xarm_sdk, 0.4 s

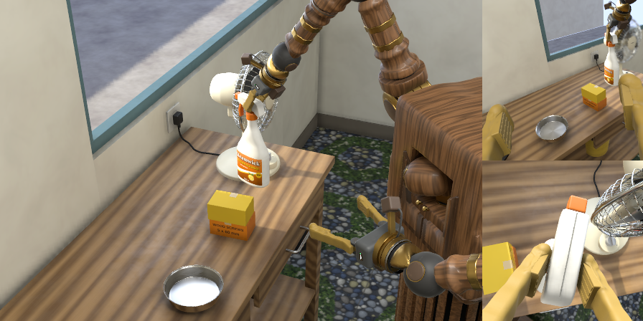R 314 -562 353, 23 -52 -82, -91 -41 0, 23. L 398 91 446, 23 -97 -7, -96 -24 11, 100. Camera 892 954 1190, -28 -80 -53, -94 35 -3
right.set_servo_cartesian([313.8, -562.4, 352.6, 179.8, -34.9, -65.8])
right.set_gripper_position(196)
left.set_servo_cartesian([398.5, 91.2, 445.8, 121.9, -82.5, -18.2])
left.set_gripper_position(850)

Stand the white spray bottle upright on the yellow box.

right.set_servo_cartesian([313.7, -561.5, 389.2, 179.8, -35.1, -65.8])
right.set_gripper_position(86)
left.set_servo_cartesian([398.5, 91.8, 480.2, 121.7, -82.5, -18.0])
